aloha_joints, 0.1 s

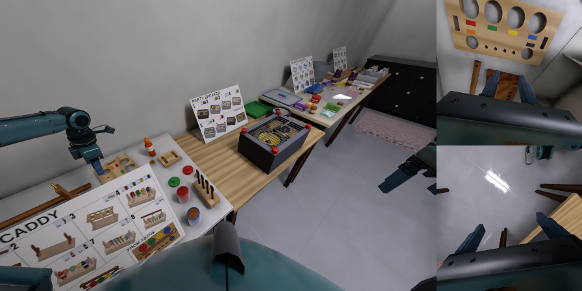R joints 23 107 -25 114 104 -82 16, 325 -462 283, 0 0 -100, 0 100 0, 110. L joints 99 66 -117 82 92 -81 157, 446 477 161, -13 11 -98, -63 -78 -1, 40. Torso joints 467. Base. Camera 112 3 601, 74 3 -67, 4 -100 0
[1.729, 1.156, -2.037, 1.438, 1.604, -1.419, 2.734, 0.36, 0.405, 1.871, -0.443, 1.998, 1.814, -1.439, 0.286, 1.00, 0.467, 0.000, 0.000, 0.000]

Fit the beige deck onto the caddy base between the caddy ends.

[1.614, 1.019, -2.031, 1.273, 1.685, -1.246, 2.716, 0.36, 0.404, 1.871, -0.450, 1.999, 1.811, -1.432, 0.286, 1.00, 0.469, 0.000, 0.000, 0.000]
